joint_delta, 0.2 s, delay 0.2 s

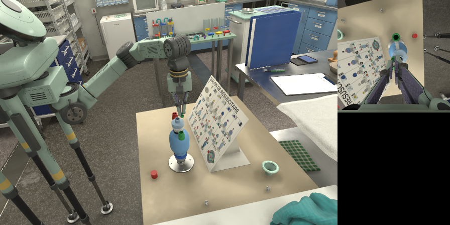R joints -26 117 77 86 63 104 36, 696 -192 307, 0 0 -100, -98 20 0, 4. Torso joints 603. Base. Camera 575 -864 767, 8 82 -57, 98 -17 -10

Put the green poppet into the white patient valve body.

R565479510506520486567496
